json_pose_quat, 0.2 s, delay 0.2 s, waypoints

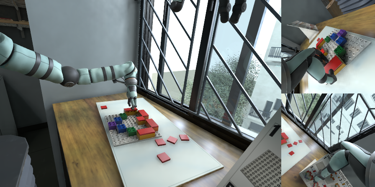R 470 -170 402, 0 0 -100, 100 0 0, 81, tips 13 -10 103, 18 89 104, 3 90 105. L 579 271 47, 0 0 -100, 12 99 0, 15, tips 13 -18 90, 14 -55 92, 5 -37 62. Camera 296 -316 356, 47 82 -33, 88 -48 5
{"right": {"position": [0.470, -0.170, 0.402], "rotation": [0.001, -0.707, -0.707, 0.001], "gripper": 0.081, "thumb": [0.013, -0.010, 0.103], "index": [0.018, 0.089, 0.104], "middle": [0.003, 0.090, 0.105]}, "left": {"position": [0.579, 0.271, 0.047], "rotation": [0.001, 0.059, 0.998, 0.001], "gripper": 0.015, "thumb": [0.013, -0.018, 0.090], "index": [0.014, -0.055, 0.092], "middle": [0.005, -0.037, 0.062]}}

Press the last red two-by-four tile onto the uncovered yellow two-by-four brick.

{"right": {"position": [0.470, -0.170, 0.403], "rotation": [0.000, -0.707, -0.707, 0.001]}, "left": {"position": [0.579, 0.271, 0.045], "rotation": [0.000, 0.056, 0.998, 0.002], "gripper": 0.009, "thumb": [0.014, -0.023, 0.090], "index": [0.014, -0.053, 0.091]}}
